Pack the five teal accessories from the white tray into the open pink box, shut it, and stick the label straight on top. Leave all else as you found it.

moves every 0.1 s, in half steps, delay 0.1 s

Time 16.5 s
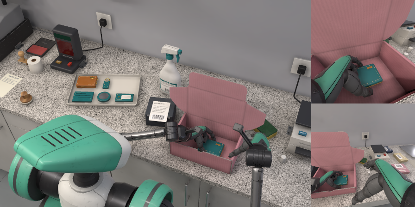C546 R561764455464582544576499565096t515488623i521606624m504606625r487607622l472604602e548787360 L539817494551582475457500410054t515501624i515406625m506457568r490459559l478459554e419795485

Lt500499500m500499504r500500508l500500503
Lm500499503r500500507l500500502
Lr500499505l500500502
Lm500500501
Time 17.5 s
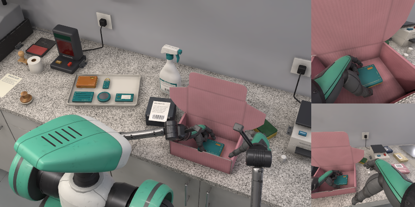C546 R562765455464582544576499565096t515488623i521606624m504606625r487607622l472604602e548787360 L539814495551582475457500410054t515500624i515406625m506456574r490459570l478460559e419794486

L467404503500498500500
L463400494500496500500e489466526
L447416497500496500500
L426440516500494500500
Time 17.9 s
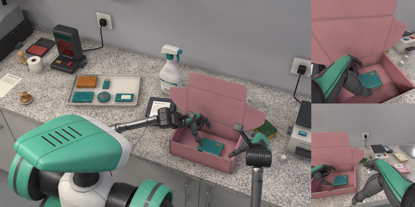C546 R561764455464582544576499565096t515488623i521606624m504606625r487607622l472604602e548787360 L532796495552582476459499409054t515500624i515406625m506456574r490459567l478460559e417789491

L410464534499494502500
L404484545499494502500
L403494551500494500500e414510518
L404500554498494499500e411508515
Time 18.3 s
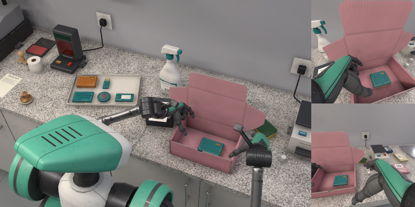C546 R561764455464582544576499565096t515488623i521606624m504606625r487607622l472604602e548787360 L515786501553582479463500407054t515500624i515406625m506456574r490459567l478460559e405789496

L406502555499494502500e412506508
L408504556499494502500e416506501
L408500556500494500500e414502496
L408502556500494500500
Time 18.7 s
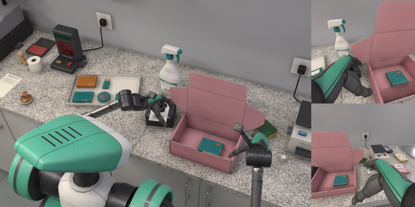C546 R561764455464582544576499565096t515488623i521606624m504606625r487607622l472604602e548787360 L495787513554582481467499405054t515500624i515406625m506456574r490459567l478460559e386790498

L408502556500494500500
L408502556499494502500
L408500556499494502500
L408500556500494500500
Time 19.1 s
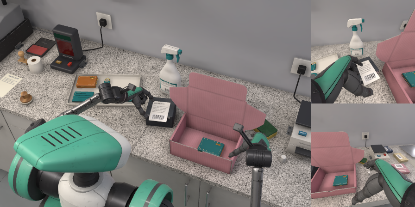C546 R561764455464582544576499565096t515488623i521606624m504606625r487607622l472604602e548787360 L475787525555582483472499404054t515500624i515406625m506456574r490459567l478460559e368790495

L408502556500494500500
L408502556500494500500e428478474
L408502556500494500500
L406500555500494500500
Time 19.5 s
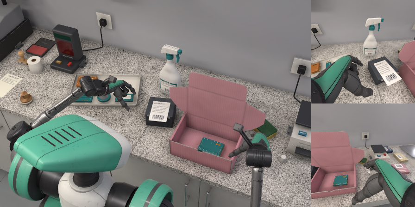C546 R561764455464582544576499565096t515488623i521606624m504606625r487607622l472604602e548787360 L456787538556582485476499403054t515500624i515406625m506456574r490459567l478460559e352787490

L408502556500494500500
L408502556500492500500
L408502556499492502500
L408502556499494502500
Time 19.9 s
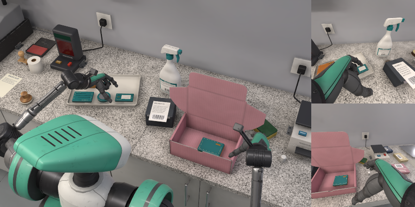C546 R561764455464582544576499565096t515488623i521606624m504606625r487607622l472604602e547787360 L436788550557582488481499402054t515500624i515406625m506456574r490459567l478460559e340782484

L409508554500494500500
L409514554500494500500
L410522552500492500500
L411532550502492501500
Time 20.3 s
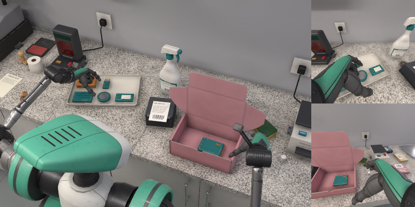C546 R561764455464582544576499565096t515488623i521606624m504606625r487607622l472604602e548787360 L416789562557582490485498401054t515500624i515406625m506456574r490459567l478460559e334778480

L417540547502494501500
L423548543500494500500e491498491
L437546535500494500500
L456536524
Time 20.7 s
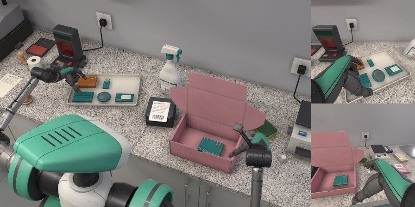C546 R561764455464582544576499565096t515488623i521606624m504606625r487607622l472604602e548787360 L399798573558581493490499401054t515500624i515406625m506456574r490459567l478460559e331777477

L476522512499496502500
L491510504499498502500
hold
hold
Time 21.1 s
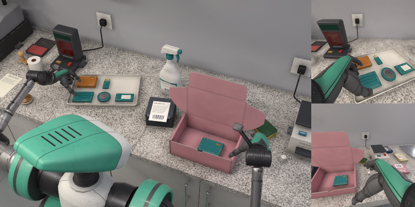C546 R561764455464582544576499565096t515488623i521606624m504606625r487607622l472604602e548787360 L392803576557582494492498400054t515500624i515406625m506456574r490459567l478460559e331778477

hold
L507520499t500498500i500502500
L514542498t500493501i500507501m500500499r500500498l501500499
L516554499t500499500i500502500m500500501r500500499l501501500
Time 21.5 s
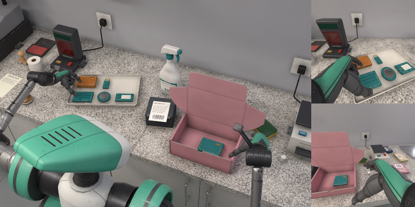C546 R561764455464582544576499565096t515488623i521606624m504606625r487607622l472604602e548787360 L393806576557582494492498400052t515499624i515407625m506456574r490459566l478460559e331779477

L516556499t500494500i500507500m500500499r500500499
L510552498t500502499i500498499m500500501r500500501
L503538499i500498500
L500522500t500503500
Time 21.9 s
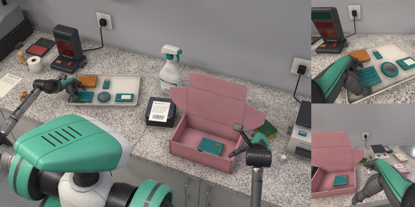C546 R561764455464582544576499565096t515488623i521606624m504606625r487607622l472604602e548787360 L396817576557582494492498400047t515496624i515411625m506456574r490460566l479461559e333783477

hold
Li499498500
Lt498501500
Lt498498500i498501500
Lt499492500i499505500
Lt499497500i499499500
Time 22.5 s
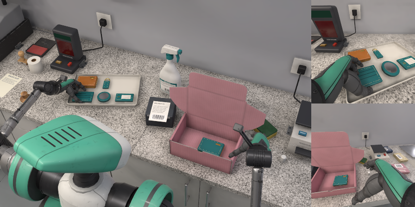C546 R561764455464582544576499565096t515488623i521606624m504606625r487607622l472604602e548787360 L396818576558582495492499400049t516497625i516410626m506456574r490460566l479461559e333784476

Lt499494500i500506500m500500499r500500499
Lt499489500i500512500m500500497r500500497l500500498
Lt499486500i500516500
Lt499486499i500515499m500500497r500500497l501500497
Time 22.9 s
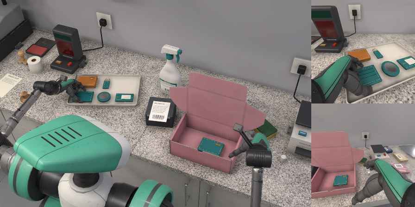C546 R561764455464582544576499565096t515488623i521606624m504606625r487607622l472604602e548787360 L396818576558582495492499400043t517492625i516413626m506456573r490460565l479461559e333784476

Lt499487499i500515499m500500497r500500497
Lm500500497r500500497l501499497
Lt499486499i500515499m500500497r500500497
Lm500500497r500500497l500500498
L501504498m500500497l500500498
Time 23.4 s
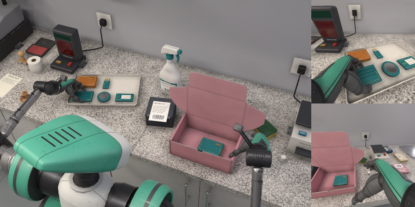C546 R561764455464582544576499565096t515488623i521606624m504606625r487607622l472604602e548787360 L396818576558582495492499400040t517491625i516415626m506456568r490460560l479460554e333784476

L501486498m500500497r500499497
L504460497
L515428492500502500500m500499498l500499499
L530412482500504500500
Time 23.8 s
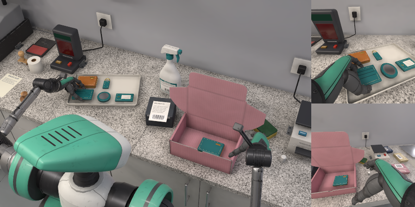C546 R561764455464582544576499565096t515488623i521606624m504606625r487607622l472604602e548787360 L396813576557582494492499400040t516491625i515415626m506456565r491459557l479460552e333783477

L546408472500506500500m500499498r499499499
L559414465500508500500
L573432459500508500500r499499499l500499499
L584448451500508500500
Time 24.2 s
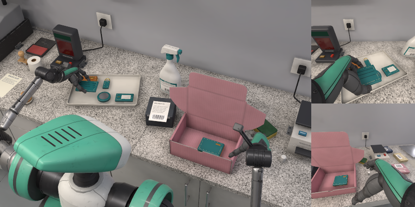C546 R561764455464582544576499565096t515488623i521606624m504606625r487607622l472604602e548787360 L407794570557582492487499401041t516491625i515415626m506455563r490458557l479459552e333778479

L591464446498508499500
L596478442498508499500
L596490442500506500500
L596496442501506498500e532514521
